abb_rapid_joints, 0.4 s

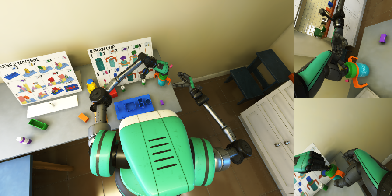R joints 35 59 -36 112 45 -15 98, 594 -139 923, 32 92 -24, 94 -33 -1, 81, tips 15 -1 124, 21 95 125, 4 95 125, -13 95 122, -27 93 108. L joints 91 20 -70 69 99 -64 -69, 626 -41 934, 37 -13 -92, 24 97 -4, 0, tips 16 -40 123, 16 -57 124, 6 -43 68, -10 -41 60, -21 -40 55. Torso joints 186. Base. Camera -18 16 1849, 44 3 -90, 8 -100 0
T_ROB_R: MoveAbsJ [34.7,59.0,-35.7,112.1,44.7,-14.9,98.1], vmax, fine, tool0;
T_ROB_R: g_MoveTo 81.3;
T_ROB_R: Set_thumb [15.2,-1.2,124.1];
T_ROB_R: Set_index [21.1,95.3,125.4];
T_ROB_R: Set_middle [3.6,94.8,125.1];
T_ROB_R: Set_ring [-13.0,95.4,121.8];
T_ROB_R: Set_little [-26.8,93.3,107.6];
T_ROB_L: MoveAbsJ [91.1,20.0,-70.0,69.4,99.0,-63.7,-68.7], vmax, fine, tool0;
T_ROB_L: g_MoveTo 0.0;
T_ROB_L: Set_thumb [15.9,-40.3,122.8];
T_ROB_L: Set_index [16.4,-57.0,124.1];
T_ROB_L: Set_middle [6.3,-43.1,68.2];
T_ROB_L: Set_ring [-9.7,-41.1,60.4];
T_ROB_L: Set_little [-21.2,-39.6,55.1];
Set_torso [185.6];
Set_base [0.0,0.0,0.0];

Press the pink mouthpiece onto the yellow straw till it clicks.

T_ROB_R: g_MoveTo 81.7;
T_ROB_R: Set_thumb [15.3,-1.4,124.0];
T_ROB_R: Set_index [21.0,95.5,125.3];
T_ROB_R: Set_ring [-13.0,95.5,121.8];
T_ROB_R: Set_little [-27.7,96.0,107.0];
T_ROB_L: MoveAbsJ [91.9,19.8,-69.5,69.1,99.2,-64.6,-68.2], vmax, fine, tool0;
T_ROB_L: Set_thumb [15.8,-47.5,120.8];
T_ROB_L: Set_index [17.3,-49.0,121.9];
T_ROB_L: Set_middle [6.0,-43.3,70.6];
T_ROB_L: Set_ring [-10.3,-40.4,62.5];
T_ROB_L: Set_little [-20.9,-38.9,55.8];
Set_base [0.1,0.1,0.0];
